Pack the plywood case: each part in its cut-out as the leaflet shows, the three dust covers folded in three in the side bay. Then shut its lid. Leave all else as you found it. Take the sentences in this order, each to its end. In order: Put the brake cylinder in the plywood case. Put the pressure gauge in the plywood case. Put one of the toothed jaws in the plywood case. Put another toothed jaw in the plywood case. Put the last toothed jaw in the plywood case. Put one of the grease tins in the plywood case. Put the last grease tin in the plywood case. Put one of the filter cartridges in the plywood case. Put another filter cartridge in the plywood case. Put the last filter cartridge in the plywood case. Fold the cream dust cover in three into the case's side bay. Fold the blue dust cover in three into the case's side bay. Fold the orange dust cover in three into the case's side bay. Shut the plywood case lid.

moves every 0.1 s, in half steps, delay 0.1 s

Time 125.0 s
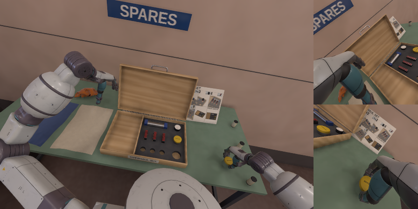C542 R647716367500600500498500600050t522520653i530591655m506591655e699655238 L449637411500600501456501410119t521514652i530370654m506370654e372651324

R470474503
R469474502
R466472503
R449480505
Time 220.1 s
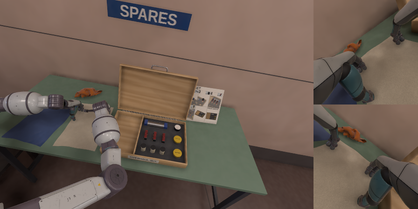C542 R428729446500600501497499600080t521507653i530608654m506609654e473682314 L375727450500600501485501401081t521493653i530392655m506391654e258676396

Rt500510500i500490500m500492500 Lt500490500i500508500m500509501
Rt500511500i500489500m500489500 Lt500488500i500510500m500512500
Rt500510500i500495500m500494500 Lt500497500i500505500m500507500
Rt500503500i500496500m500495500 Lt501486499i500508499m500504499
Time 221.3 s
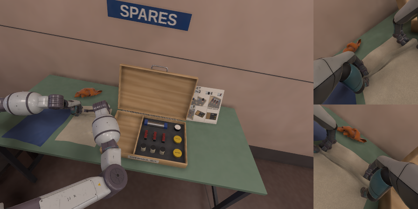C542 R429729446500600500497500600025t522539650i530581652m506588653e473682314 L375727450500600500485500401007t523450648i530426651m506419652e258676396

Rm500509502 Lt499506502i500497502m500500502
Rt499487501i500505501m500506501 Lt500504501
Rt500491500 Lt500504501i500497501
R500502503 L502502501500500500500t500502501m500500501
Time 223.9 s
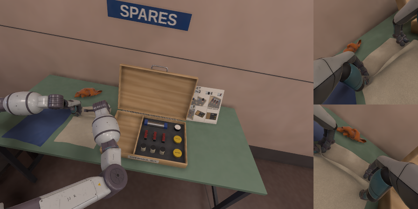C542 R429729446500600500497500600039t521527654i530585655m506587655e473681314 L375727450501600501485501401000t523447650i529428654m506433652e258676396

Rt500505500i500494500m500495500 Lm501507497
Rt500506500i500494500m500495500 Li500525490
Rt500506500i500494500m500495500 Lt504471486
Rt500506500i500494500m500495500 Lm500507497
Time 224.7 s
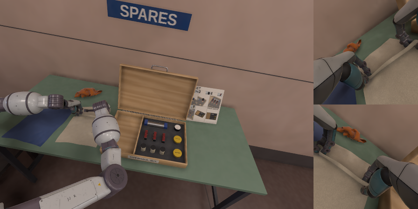C542 R429729446500600500497500600013t522539654i530570655m506575655e473681314 L375727450500600501485501401000t523443650i539436653m506436652e258676396

Rt500508499i500493499m500495500
Rt500507499i500494499m500495499
Rt500506500i500495500m500495500 Li496522490
Rt500506499i500495499m500495500 Lt507474487i497523489m502510496
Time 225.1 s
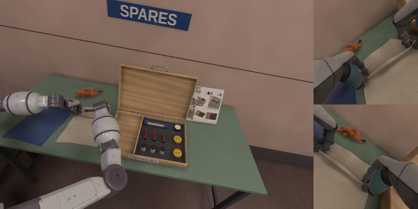C542 R429729446500600501497499600002t522545654i530565655m506569654e473681314 L375727450500600501485501401000t519441649i532433654m505433653e258676396

Rt500502499m500495500
Ri500497499m500495500
Ri500498500m500495500
Rt501513497i499494498m500498499
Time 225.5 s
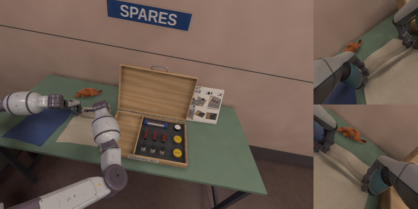C542 R428728447500600501497499600000t521543654i530563655m506563655e473681314 L375727450500600501485501401000t519441650i532433654m505433653e258676396

Rt502527491i499484493m500494496
Rt504540482i498476488m501490493
Rt505542481i498474487m501489494
hold
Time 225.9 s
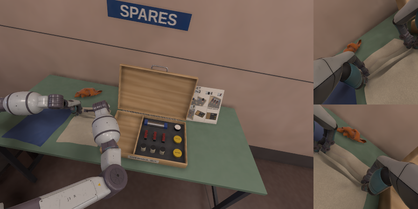C542 R428729446500600501497499600000t521547653i531562655m507560652e473682314 L375727450500600501485501401000t519441650i532433654m505433653e258676396

Rm500492496
hold
hold
Rm501492496
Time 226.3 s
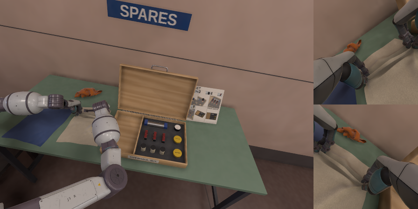C542 R428729446500600501497499600000t521547653i530562655m505559652e473682314 L375727450500600501485501401000t519441650i532433654m505433653e258676396

hold
R502498501t505540481 L499500502
R502490501 L499492502
R502478501m502492496 L499480502
R503468500 L500468500m501511495
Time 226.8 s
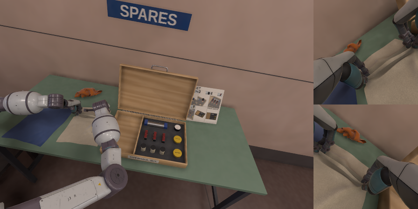C542 R429727447500600500497500600000t521548653i530563655m505559652e473681314 L375726450500600501485501401000t519441650i532433654m505433653e258675396

R501456496 L500456497
R498448489 L499446492
R498442489 L498440489
R499440487e518474503 L498440489e501476513
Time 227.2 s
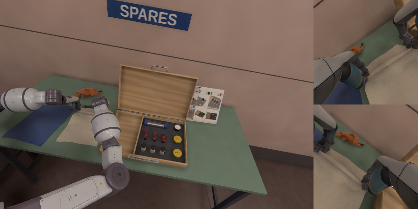C542 R428717445500600501497499600000t522548653i530563655m507559652e475678315 L375716449501600501485501401000t519441650i532433654m504433653e257673398

R498440489e516472505 L498442489e501474513
R498444489e515474503 L499442492
R499462492 L499462492
R500484497 L500484497
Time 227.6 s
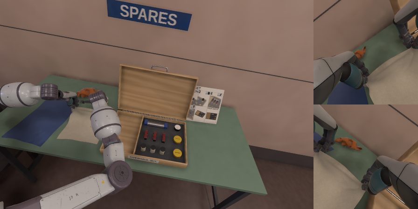C542 R428705443500600501497499600000t522548653i530563655m507559652e478673315 L374704447501600501485501401000t519441650i532433654m504433653e257668400

hold
hold
hold
R501500498
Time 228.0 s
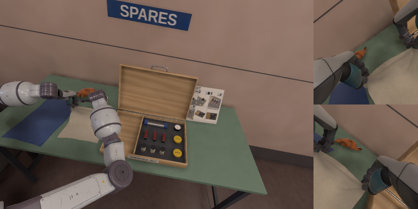C542 R428704443500600501497499600000t522548653i530563655m507559652e478672315 L374703447500600501485501401000t519441650i532433654m504433653e257668400

hold
R501500498
hold
hold
R501462486 L498460486
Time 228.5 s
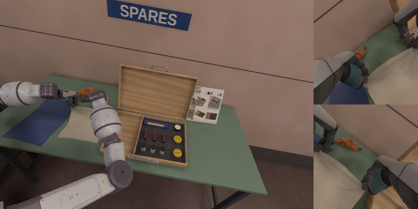C542 R428704443500600501497499600000t522548653i530563655m507559652e478672315 L374703447500600501485501401000t519441650i532433654m504433653e257668400

R498422472 L497420473
R497400463500502500500 L495400469502502501500
R495408462 L495408469499504502500e507466517
R496414465500504500500 L496416475499504502500e509466519
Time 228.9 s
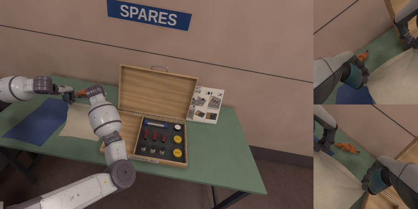C542 R428687436500600501498499600000t522548653i530563655m507559652e482667314 L374685440500600501484501401000t519441650i532433654m504433653e258663403

R498418469500504500500 L497418480499504502500e509468519
R497428470497506500500 L496426482499504502500
R497426470498506499500 L497426483499506502500
R498432469498508499500e515464503 L501432486499508502500
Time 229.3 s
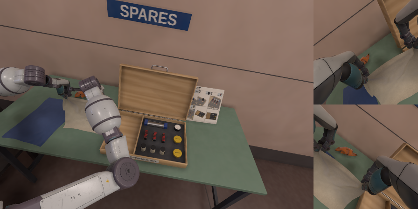C542 R427671430500600501502499600000t522548653i530563655m507559653e486660315 L373669436500600501481501402000t519441650i532433654m504433653e260657407

R503432468500510500500 L505432489500510500500
R509434464497514500500 L514434495500514500500
R514436461497516500500 L520436497499518502500
R516440460497518500500 L524442500497520500500
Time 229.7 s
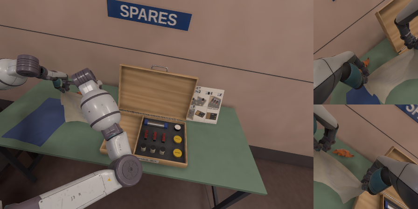C542 R429657422500600501511499599000t522548653i530563655m507559653e489654314 L375656435500600501471501404000t519441650i532433654m504433653e265652410

R519448460498520499500 L529448504498522499500e524476515
R520460462498522499500 L534462507500524500500
R520474465498522499500 L537474510500524500500
R522488466497522500500 L543486512500524500500
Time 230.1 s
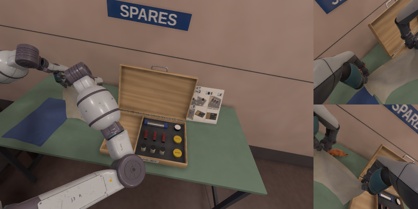C542 R433648414500600500527500596000t522548654i530563655m507559653e491650313 L382647435500600500456500410000t518441649i532433654m504433653e270649413

R526494467500524500500e516490482 L549494514500524500500
R532498466500526500500e524476473 L558498512500526500500
R537496465498526499500e532460466 L566498511500528497500
R541494463498528499500e534450463 L573496511500530497500
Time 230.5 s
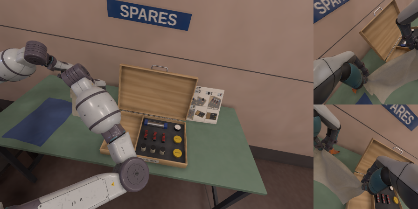C542 R438648408500600501542500591000t522548654i530563655m507559653e495648309 L392646438499600500442499419000t518441649i532433654m504432653e277649415

R543498464498530499500e533452462 L581500511501530498500i497523489
R545500466500532500500e531452461 L588500512501532498500
R549498466499532502500e528452461 L593500511501532498500
R549498466499532502500e524452463 L597502509500532500500
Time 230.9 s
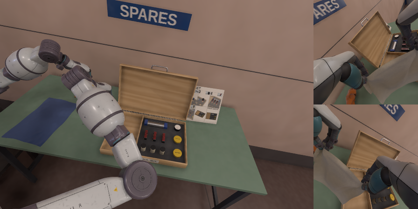C542 R448647400500600501563500577000t522548654i530563655m507559653e503635299 L412645440499600500423499436000t516441649i530433654m504430655e294649418

R548498468498530499500e521452464 L599498507501530498500i499524489
R547498470498530499500e519452467 L599500507500530497500t510474487
R544498473500530500500e517454470 L597500506500530497500
R542500476500530500500e514456473 L595502505501530498500
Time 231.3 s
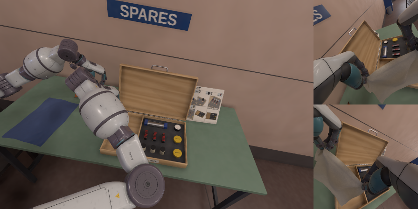C542 R457647394500600500577500563000t522548654i530563655m507559653e506627293 L430645441499600499412499452000t516441649i531434654m504430655e307647419

R542498479500528500500e510454475 L592498502501528498500
R538498481498526499500e508454479 L586500500501526498500m502515493
R537498483498524499500e507456480 L582502500501524498500
R532500486500522500500e505460484 L574500499502522497500
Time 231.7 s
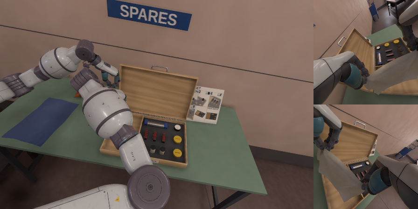C542 R467647390500600500589500545000t522548653i530563655m507559653e509616287 L451645442499600499404499473000t516441649i531434654m504430655e328644418

R530500489500520500500e503460485 L570502499501520498500m503515493
R529500491500520500500e501460488 L569502500501520498500
R530500489500520500500e502458484 L568504498501520498500
R527502490500518500500e500470490 L564504497501518498500
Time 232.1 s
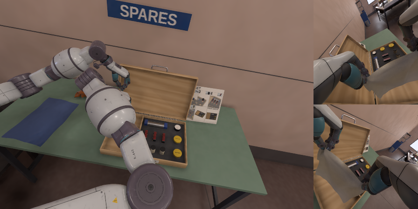C542 R473647388500600500595500531000t522548653i530563655m507559653e510608284 L465646441499600500401499488000t517441649i531434654m505429655e342640415

R526502492500516500500e499478494 L562502496501518498500
R526506492498516499500e500480493 L560506496501518498500
R526504494498516499500e499478494 L558506495501516498500
R525502496500516500500e499480494 L555500495501516498500
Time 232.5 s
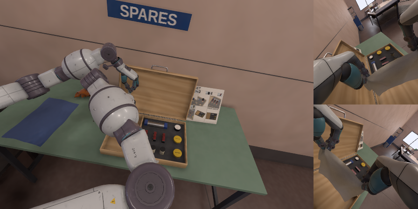C542 R479647386500600500598500519000t522548653i530563655m507559653e510603282 L478646441499600500400499501000t517441649i531434654m505429655e355636410

R524508495500514500500e500490497 L554508494501514498500
R525506496500514500500e500484493 L554506494501514498500
R524504495500512500500e499486494 L546504494501512498500
R514500498500508500500e498488499 L527500497503508500500
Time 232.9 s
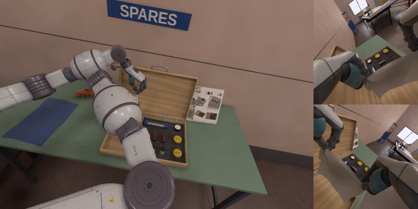C542 R483649386500600500599500510000t523548653i530563655m507559653e510601281 L488647440500600499401500510000t517441649i531434654m505429655e365633406

L508506499
hold
hold
hold
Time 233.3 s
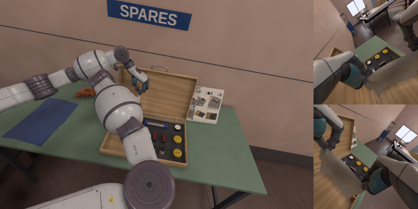C542 R484649386500600500600500508000t523548653i530563655m507559653e510600281 L490648439500600500401500513000t517441649i531434654m505429655e369631404

hold
R501500498
hold
hold
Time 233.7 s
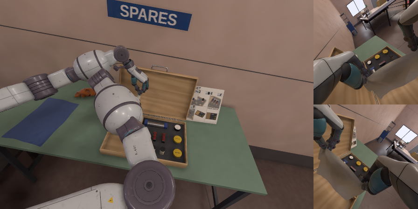C542 R484649385500600500600500508000t523548653i530563655m507559653e510600281 L490648439500600500401500513000t517441649i531434654m505429655e369631404

hold
hold
hold
hold
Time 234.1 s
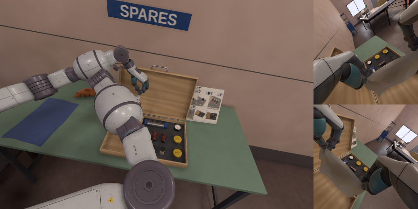C542 R484649385500600500600500508000t523548653i530563655m507559653e510600281 L490648439500600500401500513000t517441649i531434654m505429655e369631404

hold
hold
hold
hold
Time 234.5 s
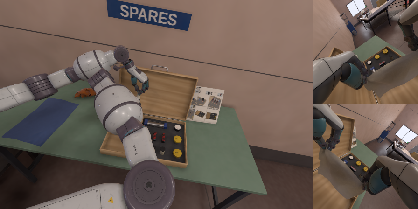C542 R484649385500600500600500508000t523548653i530563655m507559653e510600281 L490648439500600500401500513000t517441649i531434654m505429655e369631404

hold
hold
hold
hold
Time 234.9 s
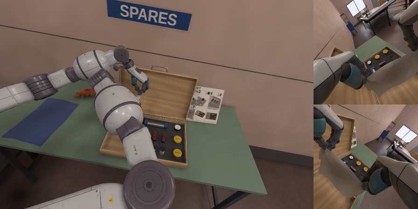C542 R484649385500600500600500508000t523548653i530563655m507559653e510600281 L490648439500600500401500513000t517441649i531434654m505429655e369631404

hold
hold
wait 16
R504514498e499488494 L503512500
R507528497e500480490 L506526499498500499500
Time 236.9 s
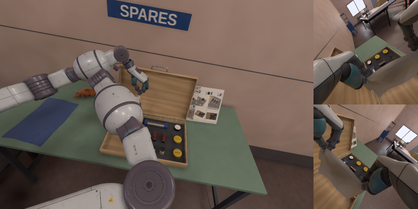C542 R484649385500600500600500508000t523548653i530563655m507559653e509599281 L490648439500600500401500513000t517441649i531434654m505429655e369631404

R510534497e500494493 L510534497
R509538494e504510491 L510542497
R511534495 L511530498
R508532496 L507530497
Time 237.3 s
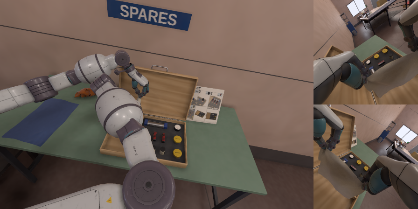C542 R486656385500600500600500508000t523548653i530563655m507559653e510599279 L492654439500600499401500513000t517441649i531434654m505429655e369634403

R492538497 L491540499
R479534502 L480532503
R472534505 L473530507
R469536505 L469534505
